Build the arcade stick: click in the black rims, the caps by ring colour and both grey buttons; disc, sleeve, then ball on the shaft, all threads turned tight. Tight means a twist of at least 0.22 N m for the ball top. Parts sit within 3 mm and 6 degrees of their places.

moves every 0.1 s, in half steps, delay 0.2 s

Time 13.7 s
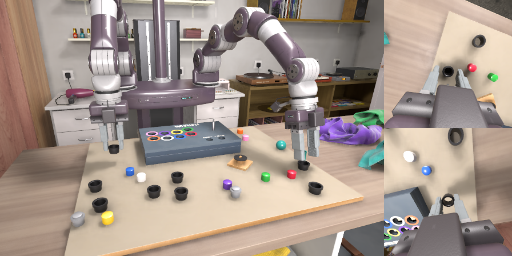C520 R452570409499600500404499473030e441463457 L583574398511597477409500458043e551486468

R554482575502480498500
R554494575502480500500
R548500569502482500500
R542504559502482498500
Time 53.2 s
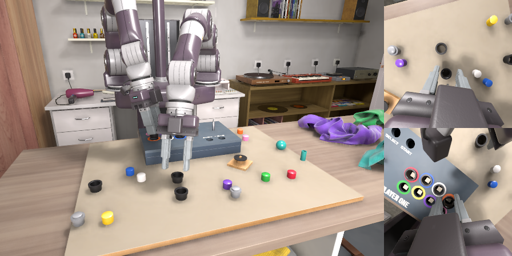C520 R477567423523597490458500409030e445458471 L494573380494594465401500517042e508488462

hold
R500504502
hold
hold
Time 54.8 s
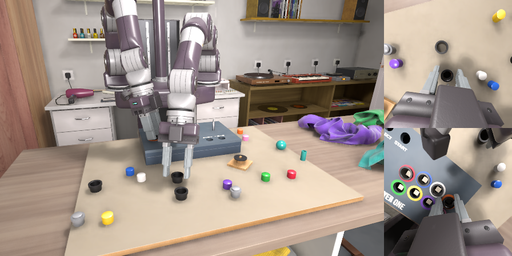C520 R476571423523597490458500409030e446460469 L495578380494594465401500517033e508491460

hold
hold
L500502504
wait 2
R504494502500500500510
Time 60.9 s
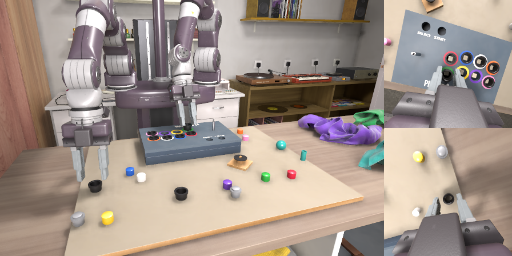C520 R448576371501599487401500486042e439482438 L502567443513593467407500463030e509460503

R500526504
R500526504 L500508502
R500516502 L500510504
R500508502 L500516504
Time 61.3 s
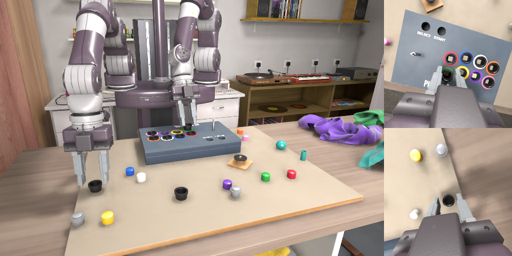C520 R448580371501599488401500486042e439484436 L502567443513593467407500463030e509460503

L500520504
hold
L500506504
hold
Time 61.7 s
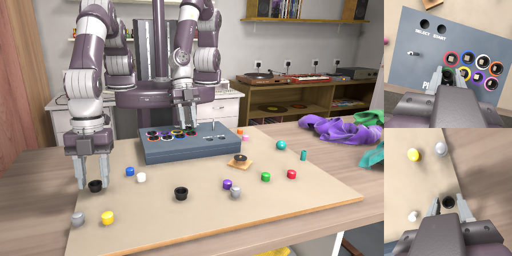C520 R448581371501599487401500486042e439485436 L502570443513593467407500463030e509462502

R500500504500500500460
R500500504500500500460
R500502502500500500470
hold
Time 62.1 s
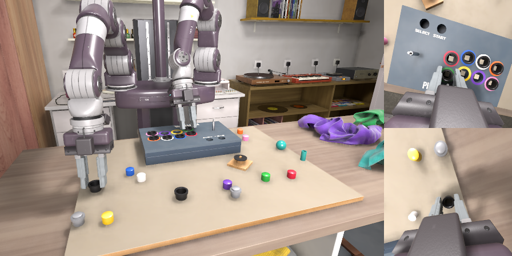C520 R448581371501599488401500486030e439485436 L502570443513593467407500463030e509462502

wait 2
L502494500500500500510
L502488498500500500504
L502492500
L500498500500500500484
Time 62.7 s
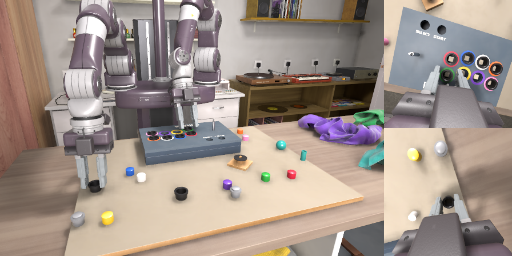C520 R448581371501599488401500486030e439485436 L502568442513593467407500463034e509461502

L500504502
L500510504
L500522506
L500532506
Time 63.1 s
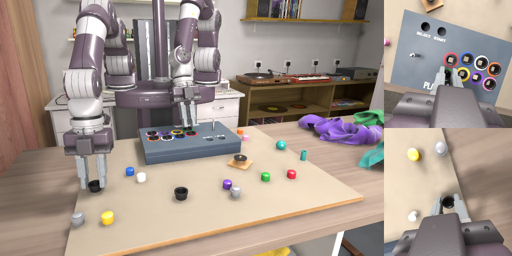C520 R448581371501599488401500486030e439485436 L502569442513594467407500463018e509461502

L500538508
L500540508
R500502500 L500520506
L500498500502502500500
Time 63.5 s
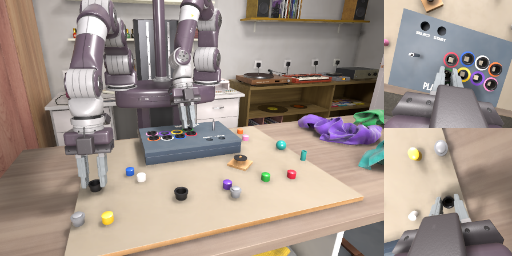C520 R448581371501599487401500486030e439485436 L502569442514593465407500463018e509462502

L500486488500506500500
R500498504 L497478472496512502500
R504484512498496500500 L497488448494520502500
R513468526500490500500 L496500426494524500525
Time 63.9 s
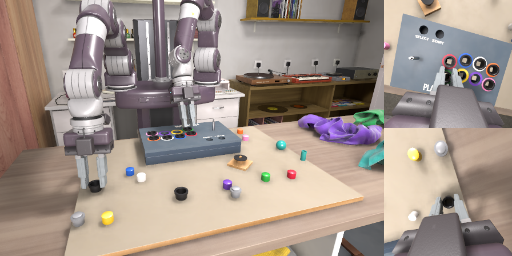C520 R448580371501599487401500487030e439485436 L502566439512593465405500468018e509460501

R525464549500484500500 L496506414492526500500
R538468573500480500500 L496508406492528500500
R546468589502478500500 L497508404492528500500
R548468595502476500500 L497508402490528500500
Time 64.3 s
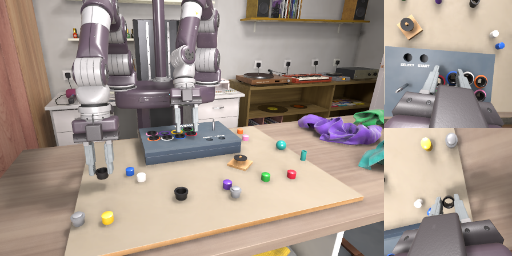C520 R453573380503599486403500476030e441474444 L500566420504592460401498487043e509463489

R551468597502476500500 L495508402490528500500
R553470599502478500500 L495510404490528500500
R553480601504478500500 L495510404490528500500
R553490603504476500500 L493510404490528500500
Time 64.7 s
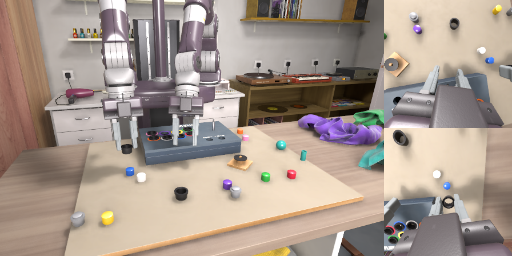C520 R465566401505599487409499459030e445462459 L499568398494589455400498508043e511470474

R555496601502476498500 L493510402490528500500
R553500601502476498500 L493510404490530500500
R548502591502476500500 L496510416492530502500
R540506577502478500500 L496508430492526502500
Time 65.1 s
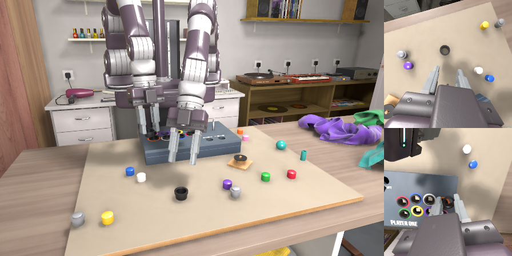C520 R476564422508599488417500444030e448456471 L498570376485587453405499530043e513484462

R527512553502482500500 L497510450492522502500
R517518532502488500500 L495512472492516500500
R506516516502492500500 L498508488496508500500
R502508506 L498504496
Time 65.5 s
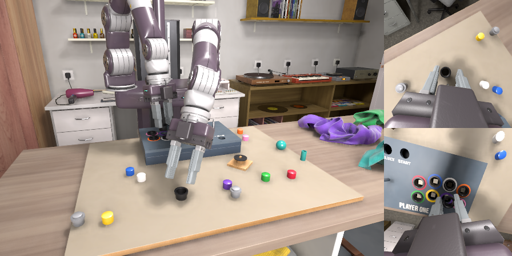C520 R483567434508599491426500433030e451455476 L497573363476584452411500546043e516498456

hold
L500502504498500500500
hold
hold
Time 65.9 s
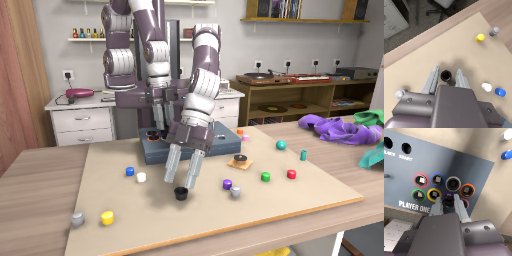C520 R483567434509599491427500432030e452456475 L497573363475584452411500546043e516499455

hold
hold
L498500506
hold
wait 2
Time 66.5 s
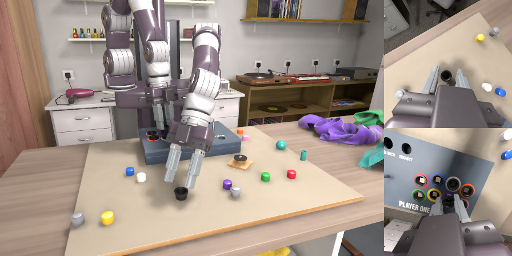C520 R483567434509599491427500432030e452456475 L497573363475584452411500546043e516499455

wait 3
R500504504
R498506504
R498506504
R500506502
hold
hold
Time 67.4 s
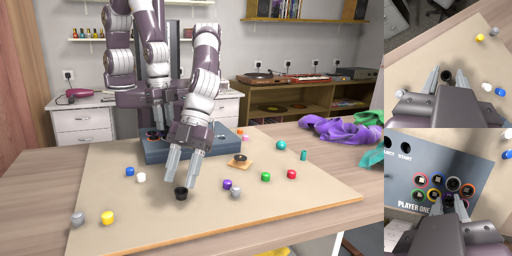C520 R483568435509599491427500432030e452456475 L497573363475584452411500546043e516499455

hold
R498504504 L502514506
L502526506
R500506502 L502526504
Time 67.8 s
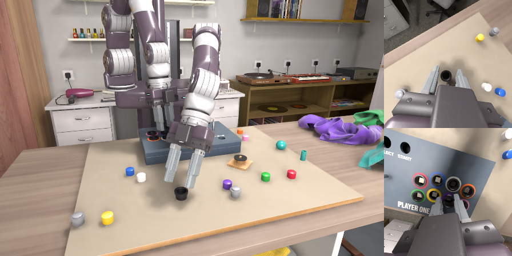C520 R483568435509599491427500432030e452456475 L497574363475584452411500546043e516499455

R500510502 L502518504
R500516502 L500508504
R498518502
R500512502
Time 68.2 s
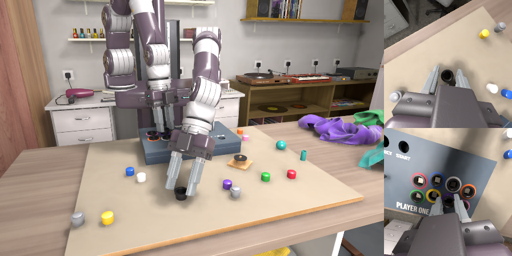C520 R483570434509599491427500432030e453457474 L497578363475584452411500546043e516502455

L500502504
hold
L500500504500500500460
L500500504500500500460
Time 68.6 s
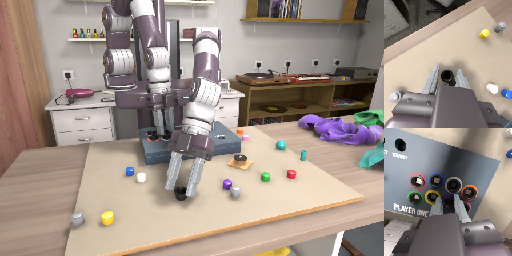C520 R483572434509599491427500432030e453458473 L497578363475584452411500546043e516502455

L500500504500500500460
hold
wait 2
R504492498500500500510 L502492514500506500500
R508486494500500500504 L505482526500512500500
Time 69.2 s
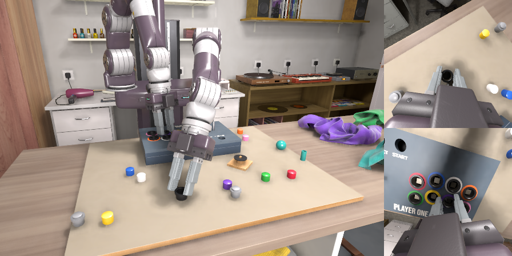C520 R483572434509599491427500432030e453458473 L497578363475584452411500546030e516502455

R506490496 L509480542500518500500
R502498500500500500484 L513482556500524500500
R500504502 L516482566500526502500
R498510504 L516480570502524502500
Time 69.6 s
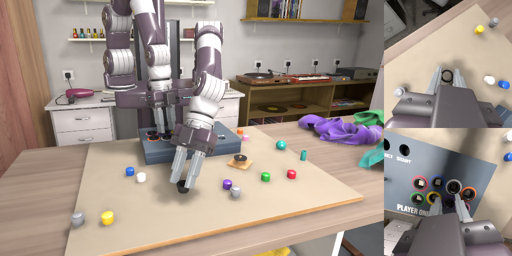C520 R484569433509599491427500432020e453457473 L499574369471584455417501555030e519493458

R498522504 L512480572502524500500
R496532506 L510480572502526500500
R496538506 L508482572502526500500
R496540506 L506486568502526500500
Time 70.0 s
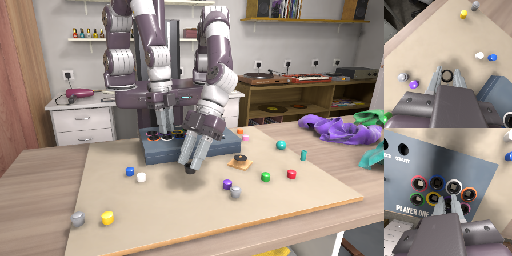C520 R484570433509599491427500432018e454458473 L502569384462584461428500570030e523482465

R498518504 L500486568502526500500
R498496500502502500500 L496484570502526500500
R494482488500506498500e496498500 L490486572502526500500e505464524
R485476472498510498500 L484488574502526500500
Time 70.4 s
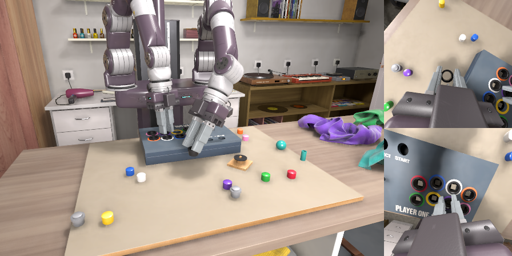C520 R484571433508599491427500432018e453458473 L503566399456584469443500582030e525475473

R475484449498516500500 L482492574500526500500
R466498423498522500515 L478498573500526500500
R460504407498524500500 L474500569502526500500
R455504401498524500500 L470500569502526500500
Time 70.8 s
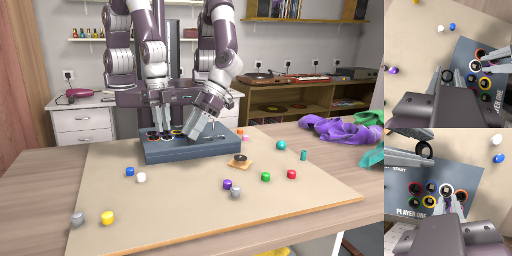C520 R479567422508599490419501442032e451458468 L500563417450584479461501592030e525468479

R453506399498524500500 L468500569502526500500
R455508401498524500500 L466502567502526500500
R460518415498524502500 L470504561502526502500
R468528433498522502500 L473506551502526502500
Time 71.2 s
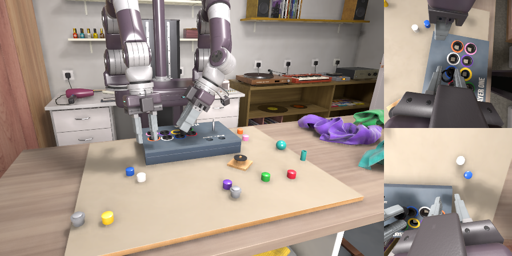C520 R470568402507599489411501455033e447465456 L494563429448584488477500597030e522464485

R481532456498518500500 L481510537502520500500
R489530478498514500500 L489512522500514500500
R496520494 L494508512500508500500
R500510500498502500500 L496504506500504500500
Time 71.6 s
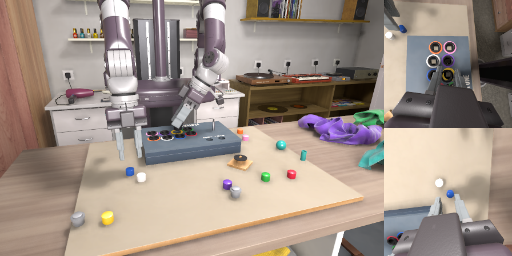C520 R464574389505599488405501469033e446472448 L489564438446584497494499600030e521464485

hold
L500502502
hold
hold
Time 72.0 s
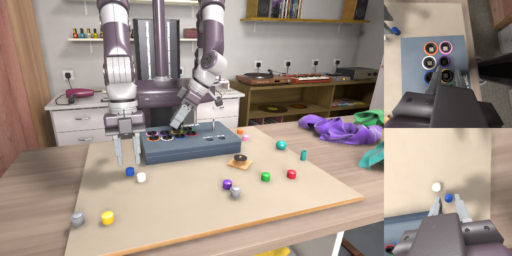C520 R464575389504599488404500471033e447473447 L489565439446584499497499600030e521465485

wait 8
L500504500
L502506500
L502508502
hold
L500504502
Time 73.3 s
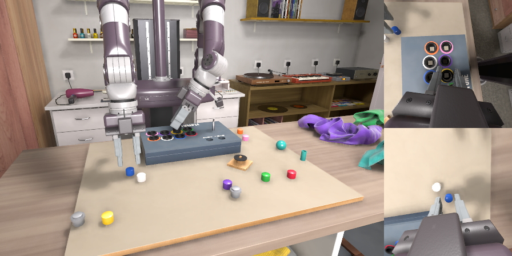C520 R464575389504599488404500471033e447473447 L489566439446584499497499600030e521465484

hold
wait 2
R498514502 L498504504e500508502
R498528502
R500528502 L498506504
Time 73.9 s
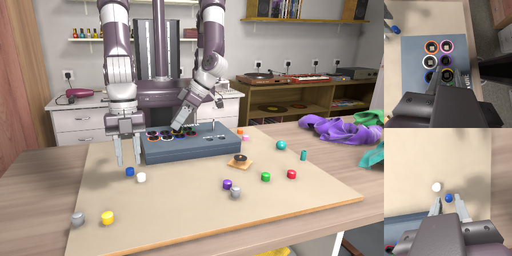C520 R464576388504599487404500471033e447474447 L489566439446584499497499600030e521466485

R500518502 L500508504
R500510502 L500514504
R500504502 L500518502
hold
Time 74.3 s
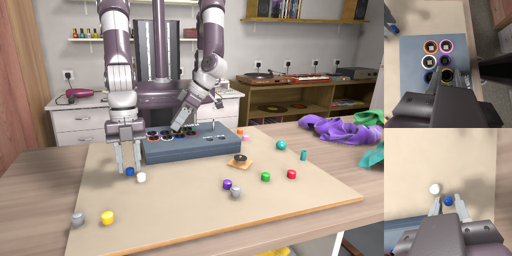C520 R464581388504599488404500471033e447477446 L489567439446584499497499600030e521467484

hold
hold
R500500504500500500467
hold
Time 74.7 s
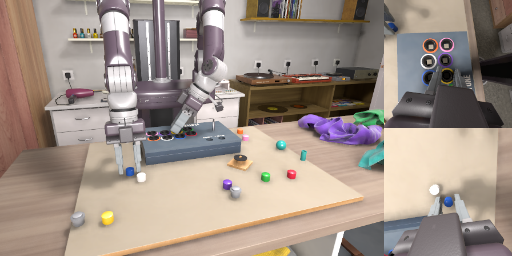C520 R464581388504599488404500471033e447477446 L489569439446584499497499600030e521468484

hold
hold
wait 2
L498492504500500500510
L496486504500500500504
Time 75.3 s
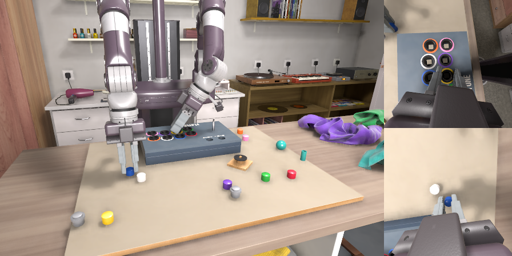C520 R464581389504599488404500471019e447477446 L489569439446584499497499600030e521468484

L496490504
L498498502500500500480
L500504502
L500510502
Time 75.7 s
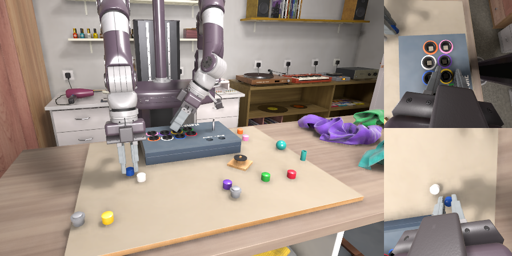C520 R464581389504599488404500471019e447477446 L489567439446584499497499600020e520467485

L500522504
R498500502 L502532506
R500490502500498500500 L502538508
R504478502500494500500 L502540508
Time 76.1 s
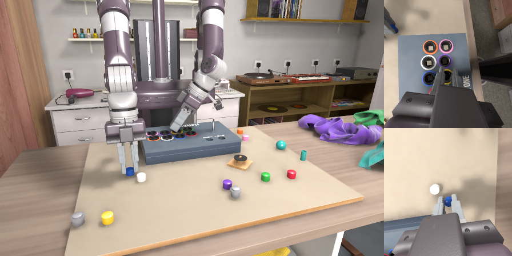C520 R464581389504599488404500471019e447477446 L489568439445584499497500600018e521468484

R510468510500492500500 L502518506
R517460520500490500500 L502496504502498496500
R523452529500488502500 L510480506502492494500
R527452537500488502500 L524468513502486494500
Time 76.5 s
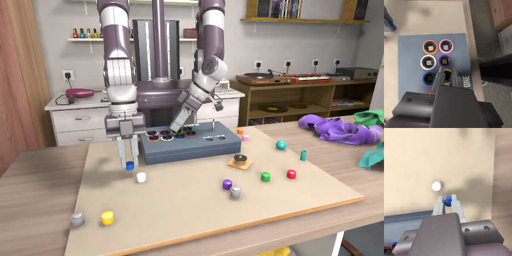C520 R465575390505599487406501467019e447472450 L489568439445583499496499600018e521467484

R531464545500488500500 L547470525502478492500
R535478549502488498500 L567476532504470490515
R537490549502486500500 L581478538506468490500
R539498551500486500500 L589480540508468488500
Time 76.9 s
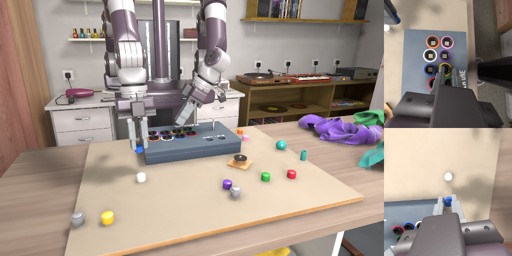C520 R472566398506599487409500458019e449465458 L497562443450586493482498598019e524460494

R539500551500488500500 L591488542508466488500
R539498553502488500500 L589500542506466488500
R539498553502488498500 L587520540508466488500
R539500551500488498500 L587538540508466488500
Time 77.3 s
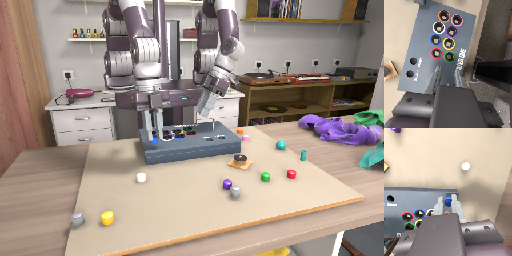C520 R481565409506599488414499449019e452462464 L516558451460590485458496590033e528455505

R539502551500488500500 L585544540506468488500
R539502551500488500500 L583546540508468488500
R533504547502488500500 L575542536508466488500
R527506539502488500500 L563536530506468488500
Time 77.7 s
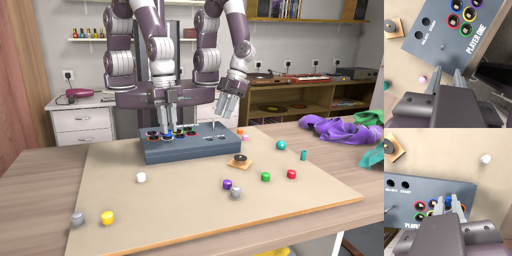C520 R490564420507599489419499441019e456460470 L535566458471594480436497577033e534457506

R519510528500490498500 L545530521506474490500
R510512516500494498500 L526524513504480492500
R504510508500496500500 L512516508502488494500
L504510504
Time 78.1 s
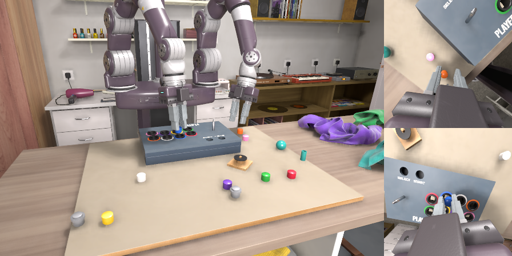C520 R495566427509599490424500435019e458461472 L547572463482596479421498561033e538459505

hold
hold
hold
hold
